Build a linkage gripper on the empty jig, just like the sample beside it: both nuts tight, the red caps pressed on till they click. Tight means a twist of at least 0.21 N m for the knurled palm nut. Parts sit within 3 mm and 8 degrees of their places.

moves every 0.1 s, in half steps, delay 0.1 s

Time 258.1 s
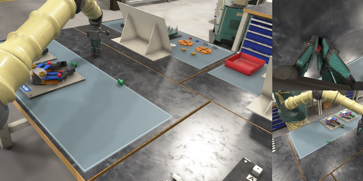C533 R446654596500600500483500401011e438553485

R500446500
R495424495e504460485
R488424490e501454482
R476436475e498440474
R461452458
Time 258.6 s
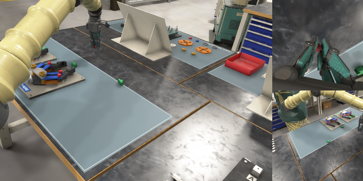C533 R445638595500600501483501401011e438541480

R446468440
R432480426
R424492417
R422496415e477426457
R421498413e475434457
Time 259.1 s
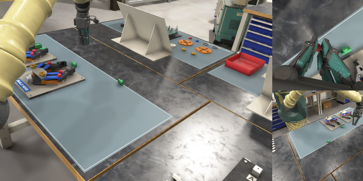C533 R427633576501600501483501401011e433518468

R419498412e469438458
R419500412e465442459
R419498414e461446460
R419500414e459452460
R420500416e460456462
